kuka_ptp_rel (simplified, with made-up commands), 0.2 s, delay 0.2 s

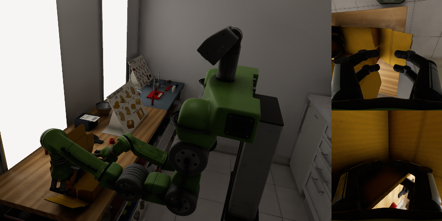R joints -14 0 12 100 147 84 168, 608 -106 28, 68 1 -73, 73 1 68, 12, tips 18 -14 131, 18 14 131, -18 14 130, -18 -14 131. L joints 4 1 76 39 130 153 29, 548 176 134, 1 -23 -97, -3 97 -23, 30, tips 18 23 130, 18 -23 131, -18 -23 131, -18 23 131. Torso joints 687. Base. Camera -18 826 848, 26 -88 -40, -94 -32 8

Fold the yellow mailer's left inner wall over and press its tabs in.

R: GRIP(12.2)
L: PTP_REL {A1 1.49, A2 -1.34, A3 -8.51, A4 14.33, A5 5.78, A6 -7.22, A7 18.17}
L: GRIP(18.4)
L: SET_index({index_x 0.0, index_y 2.1, index_z 0.0})
L: SET_middle({middle_x 0.0, middle_y 2.1, middle_z 0.0})
L: SET_ring({ring_x 0.0, ring_y -2.1, ring_z 0.0})
